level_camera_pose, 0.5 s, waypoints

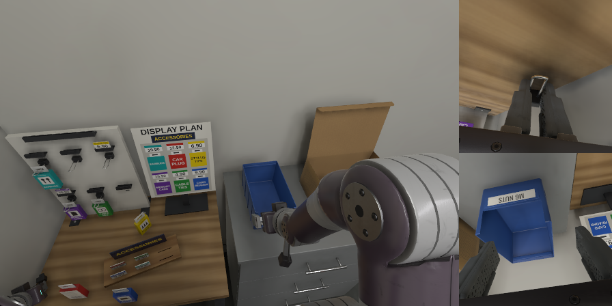R 127 602 368, -9 79 60, -99 0 -14, 94. L -667 891 259, -31 77 56, -87 1 -49, 15. Base. Camera 1651, 0 68 73, 100 0 0
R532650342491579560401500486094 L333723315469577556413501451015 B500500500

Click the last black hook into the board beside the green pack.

L336715319471577557412501453000
